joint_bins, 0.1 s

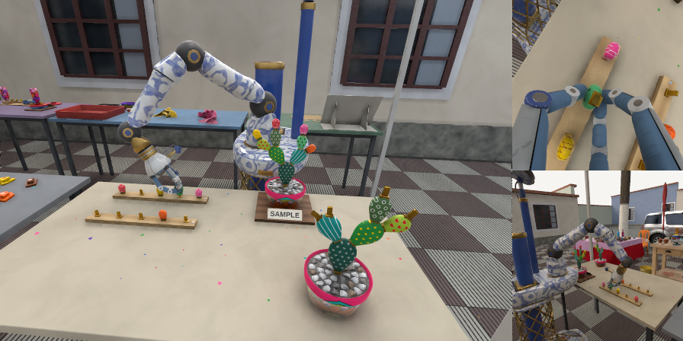R joints 54 52 1 91 18 67 -69, 354 -274 53, -5 55 -83, 100 7 -1, 11, tips 0 -24 146, 6 6 145, -4 6 143. Torso joints 582. Base. Camera 1125 120 506, -90 -12 -41, -14 99 2

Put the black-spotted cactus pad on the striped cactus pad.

128 124 128 128 128 131 129 0 128 127 129 129 128 130 126 129 130 128 128 128 128
